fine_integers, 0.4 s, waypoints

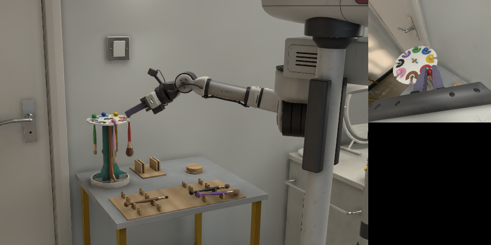R 920 -70 1041, 75 43 -50, 50 -87 0, 13. Camera -276 965 1377, 66 -72 -23, -74 -68 1
91976,-6961,104082,-24277,-6436,-14090,1342

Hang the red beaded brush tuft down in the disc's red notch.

92465,-5428,103882,-24257,-6481,-14196,42
